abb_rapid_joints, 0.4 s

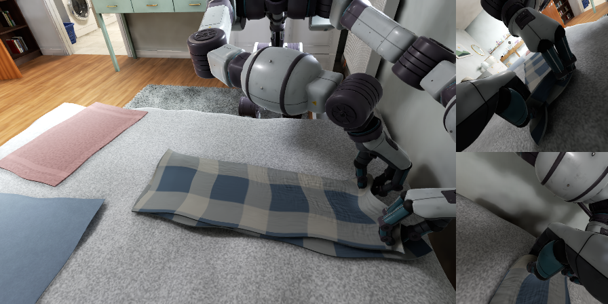R joints 126 -2 -84 58 95 -63 -28, 855 294 59, -2 -11 -99, 9 99 -11, 4, tips 20 47 152, 29 71 153, 6 72 154. L joints 118 32 -59 31 115 -90 -98, 987 336 43, 9 -24 -97, 3 97 -24, 3, tips 23 -54 149, 29 -78 154, 6 -78 154. Torso joints 126. Camera 1357 73 544, -75 -20 -63, -22 97 -5
T_ROB_R: MoveAbsJ [126.3,-1.8,-84.3,58.3,94.5,-63.4,-28.5], vmax, fine, tool0;
T_ROB_R: g_MoveTo 4.0;
T_ROB_R: Set_thumb [20.3,47.1,151.9];
T_ROB_R: Set_index [28.7,71.3,153.3];
T_ROB_R: Set_middle [5.7,71.7,153.6];
T_ROB_L: MoveAbsJ [118.0,31.8,-59.0,31.4,115.1,-89.6,-97.7], vmax, fine, tool0;
T_ROB_L: g_MoveTo 3.2;
T_ROB_L: Set_thumb [23.0,-54.1,149.2];
T_ROB_L: Set_index [29.3,-77.5,154.3];
T_ROB_L: Set_middle [6.5,-77.9,153.6];
Set_torso [125.7];

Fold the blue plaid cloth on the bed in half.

T_ROB_R: g_MoveTo 0.0;
T_ROB_R: Set_thumb [24.8,73.5,140.4];
T_ROB_R: Set_index [28.8,54.3,146.3];
T_ROB_R: Set_middle [6.3,62.7,149.9];
T_ROB_L: MoveAbsJ [118.3,32.2,-58.7,32.2,115.0,-89.8,-96.7], vmax, fine, tool0;
T_ROB_L: g_MoveTo 0.2;
T_ROB_L: Set_thumb [22.6,-57.2,149.4];
T_ROB_L: Set_index [29.3,-67.8,152.2];
T_ROB_L: Set_middle [5.7,-73.6,153.0];
